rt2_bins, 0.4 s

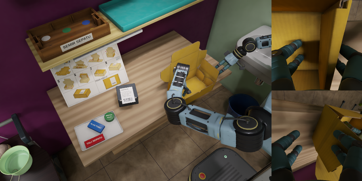R 473 -184 858, 28 54 -80, -29 84 46, 68, tips 19 -42 131, 19 42 131, -19 41 131, -19 -42 131. L 515 96 778, 0 3 -100, 5 100 3, 59, tips 18 38 131, 19 -38 131, -19 -37 131, -19 38 131. Base. Camera -1 688 1786, 54 -32 -78, -56 -82 -5

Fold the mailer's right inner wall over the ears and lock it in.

0 138 144 137 127 186 99 100 128 128 128 128 128 128 128 128 128 128 128 128 128 128 128 128 128 128 107 128 128 128 128 128 128 128 128 128 128 128 128 128 128 128
